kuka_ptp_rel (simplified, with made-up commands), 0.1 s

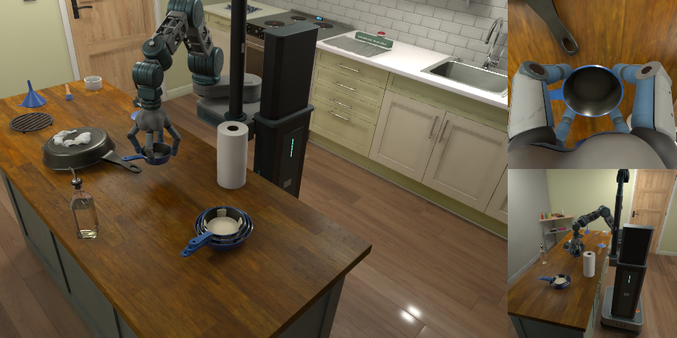R joints -65 -53 29 93 -1 58 -105, -63 521 100, 0 -1 -100, -73 -68 1, 94, tips 0 -56 156, 56 0 157, 0 57 157, -57 0 157. Torso joints 565. Base. Camera -1075 1123 818, 57 -60 -56, -70 -71 5

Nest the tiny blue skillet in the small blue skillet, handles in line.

PTP_REL {A1 -1.33, A2 1.00, A3 1.73, A4 -2.78, A5 -0.34, A6 1.17, A7 -2.68}
GRIP(78.8)
